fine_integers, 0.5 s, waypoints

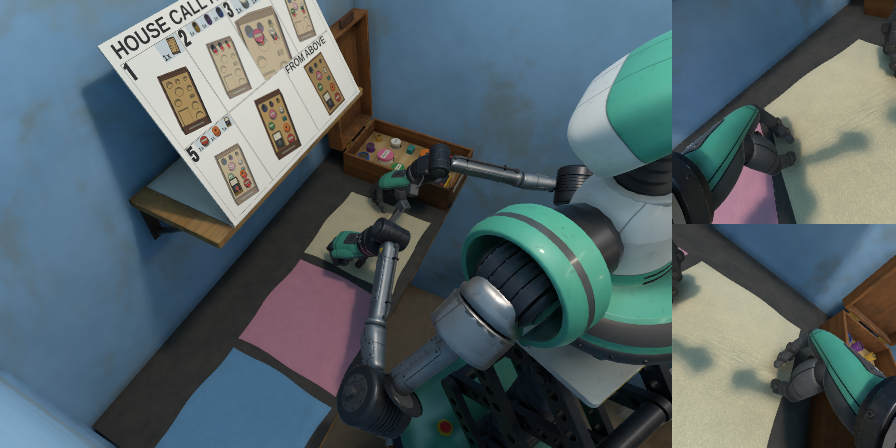R 522 55 16, -3 7 -100, 90 44 0, 28, tips 15 24 125, 24 55 126, 6 80 125, -10 40 66, -21 39 60. L 432 236 16, 3 -5 -100, -90 -44 -1, 22, tips 15 -30 125, 24 -56 126, 6 -78 125, -10 -40 66, -21 -39 60. Base. Camera -109 601 912, 56 -34 -76, -54 -84 -3
52188,5518,1583,-16348,-26125,-633,2817,1549,2416,12485,2388,5465,12579,610,8002,12516,-970,4015,6638,-2132,3903,5993,43164,23576,1554,26435,-16461,833,2228,1505,-2980,12457,2385,-5585,12566,597,-7831,12514,-975,-4012,6639,-2127,-3924,5974,0,0,0

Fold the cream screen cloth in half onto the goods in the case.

52209,5530,1139,-16329,-26086,-550,719,1608,4128,12024,2152,4344,12209,609,7161,12358,-970,4015,6388,-2082,3903,5793,43095,23518,1208,26370,-16430,755,177,1496,-3562,12428,2355,-4826,12505,597,-7946,12521,-978,-4013,6647,-2134,-3929,5932,-5,-2,0
